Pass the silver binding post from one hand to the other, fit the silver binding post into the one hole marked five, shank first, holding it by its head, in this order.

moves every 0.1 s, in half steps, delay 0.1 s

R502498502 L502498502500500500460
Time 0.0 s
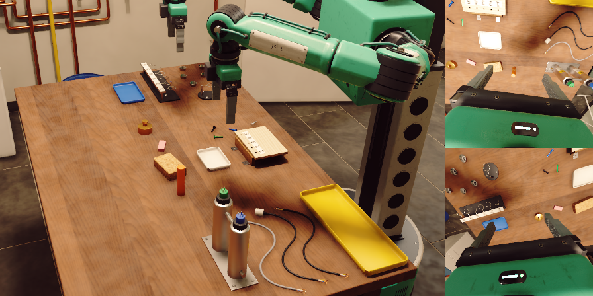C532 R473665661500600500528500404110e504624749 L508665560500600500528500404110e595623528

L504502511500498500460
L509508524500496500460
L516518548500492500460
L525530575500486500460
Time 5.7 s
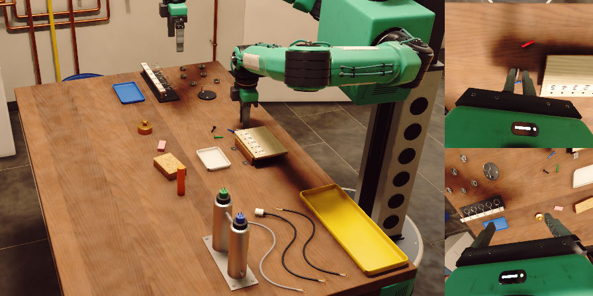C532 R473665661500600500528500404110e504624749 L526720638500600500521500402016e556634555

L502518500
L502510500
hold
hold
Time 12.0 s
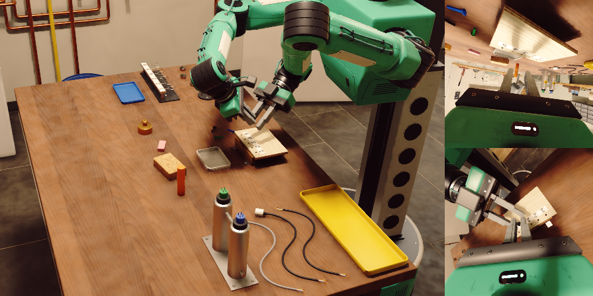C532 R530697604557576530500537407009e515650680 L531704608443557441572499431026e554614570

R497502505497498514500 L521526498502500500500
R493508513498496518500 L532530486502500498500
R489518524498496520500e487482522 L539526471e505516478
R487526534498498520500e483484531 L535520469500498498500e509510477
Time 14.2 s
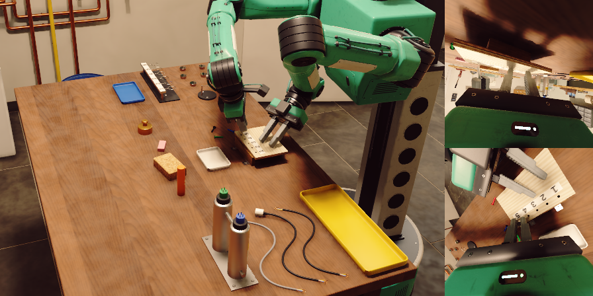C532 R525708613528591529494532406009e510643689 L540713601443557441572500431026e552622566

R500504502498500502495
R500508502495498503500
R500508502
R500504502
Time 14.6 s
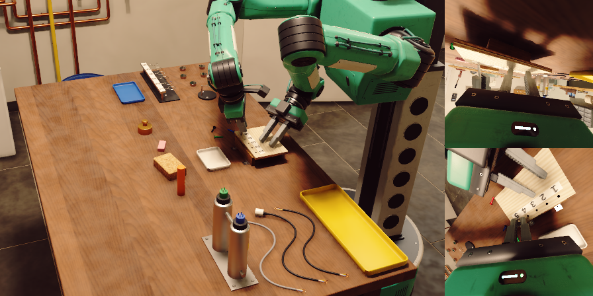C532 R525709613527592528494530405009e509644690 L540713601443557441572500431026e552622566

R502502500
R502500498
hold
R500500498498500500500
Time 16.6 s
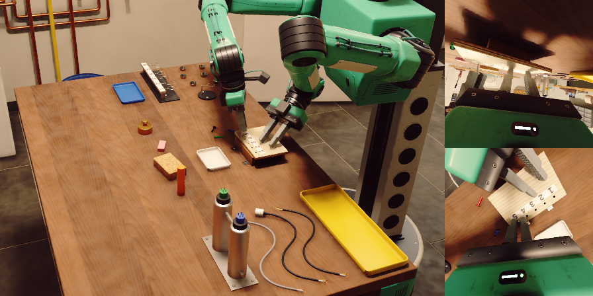C532 R525711615525597494493496400009e502645710 L540713601443558441572500431026e552622566

hold
hold
hold
R502506502
R502512502
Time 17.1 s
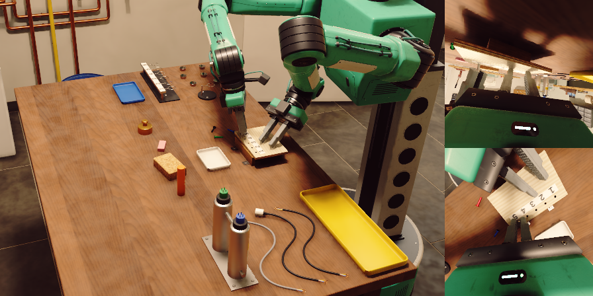C532 R525711615525597494493496400009e502645710 L540713601443557441572500431026e552622566

R502516500
R502514500
hold
hold
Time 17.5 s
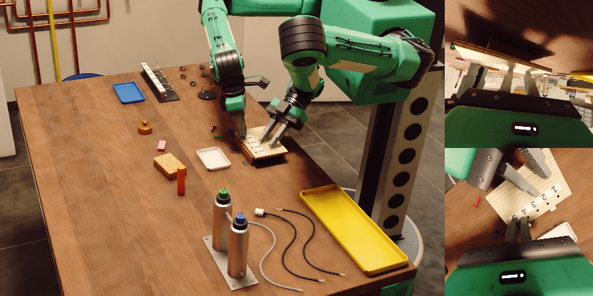C532 R525715615525597494493496400009e502647709 L540713601443558441572500431026e552622566

hold
R500500500500500500510
R500500500500500500509
hold
hold
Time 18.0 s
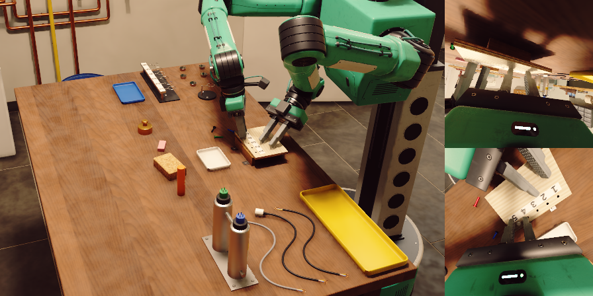C532 R525715615525597495493496400018e502647709 L540713601443558441572500431026e553622566

R502496500500500500512 L502502500
R502486500 L502496500
R496468501 L502484500503500496500
R489446504 L504478503503500495500
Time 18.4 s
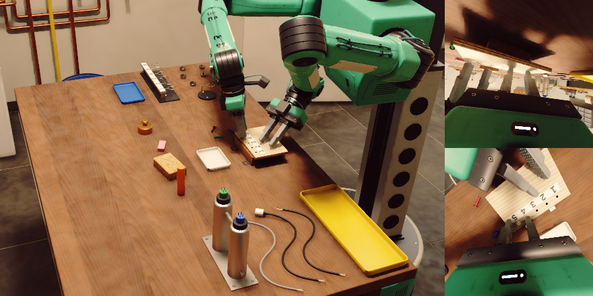C532 R525713615525597495493496400030e502647709 L540713601444558441572500431026e553621565

R489448506 L503484505
R495470505
hold
hold
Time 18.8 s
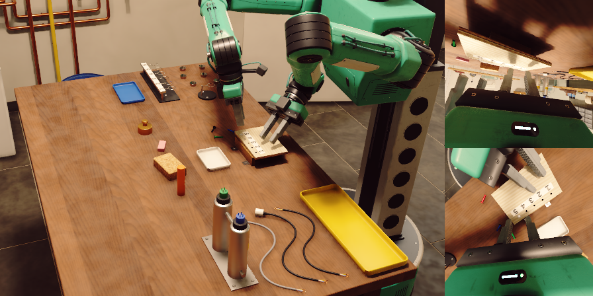C532 R523705615525597495493496400030e502643711 L540710601445560442572499431026e555618563

R502500500
hold
hold
R502500500
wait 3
R497492504 L500494498505498497500
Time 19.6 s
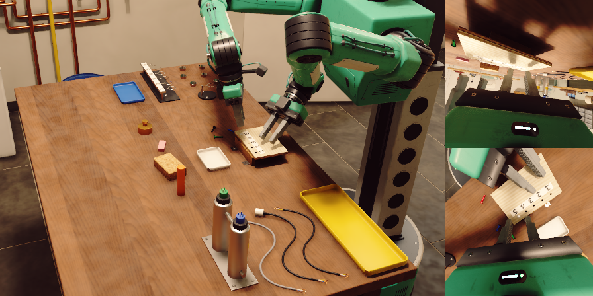C532 R523705615525597495493496400030e502643710 L540710601445560442572499431026e555619564

R492484507e501488506 L499488494510498492500
R483472511 L499478485515500485500e564482430
R477462514 L500470480521500480500e590492400
R472458515 L501466476525500479500
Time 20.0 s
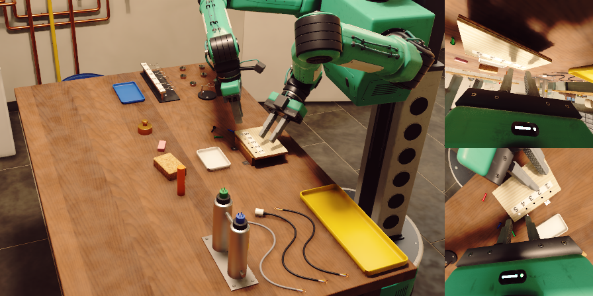C532 R521702616525597495493496400030e502640712 L539708600450567446573499431026e563616556

R474460515 L501468478525500479500
R479468514 L497472485518500483500
R486480509 L498482491513500488500
R495490505 L500492498
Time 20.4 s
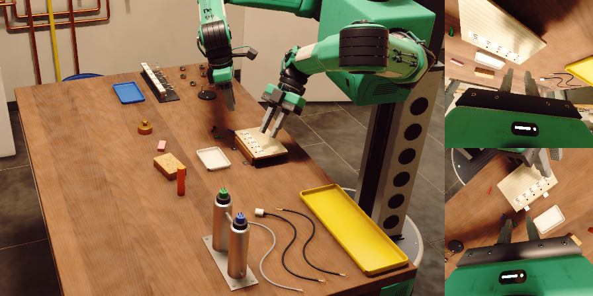C532 R515694619525597495493496400030e502637715 L539702595461582458573500431026e582614539

hold
L502498502
R501498504
hold
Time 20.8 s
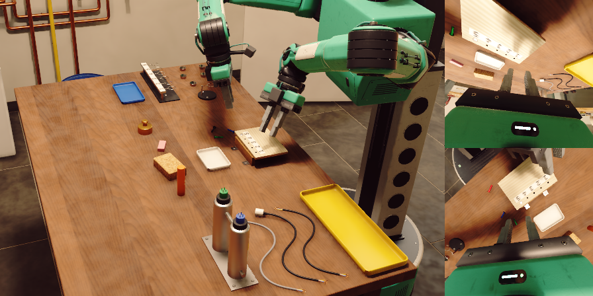C532 R514693619525597495493496400030e502637715 L539701594463584460573500431026e585614537

R502498502
hold
hold
hold
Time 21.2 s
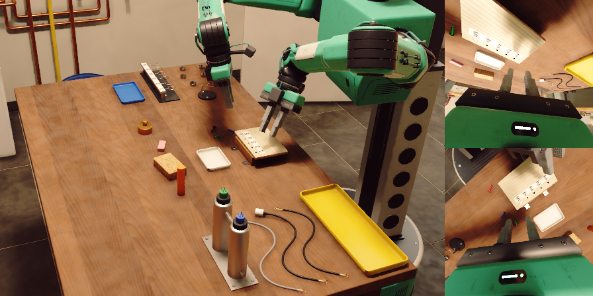C532 R514693619525597495493496400030e502637715 L539701594463584460573500431026e585614537

hold
hold
hold
hold
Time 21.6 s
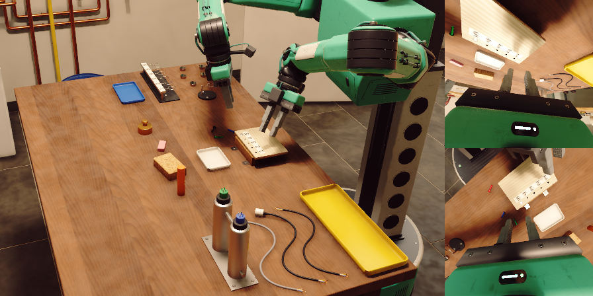C532 R514693619525597495493496400030e502637715 L539701594463584460573500431026e585614537

done
